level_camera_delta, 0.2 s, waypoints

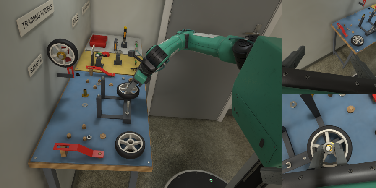R 10 513 712, -46 88 10, 20 0 98, 26. L 172 205 82, -72 59 37, 56 18 81, 110. Base. Camera 1413, 8 61 79, 99 -13 0

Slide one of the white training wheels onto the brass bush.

R500514500500500499474 L499500501500500500500 B500500501
